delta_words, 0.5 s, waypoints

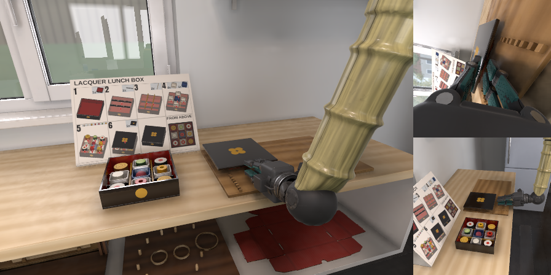R 127 315 571, -24 21 95, 6 98 -21, 16. Base. Camera 356, -1 36 93, 100 3 0

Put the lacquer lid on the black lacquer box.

R left 8 down 6 away 30 tipaway 0 B500500500
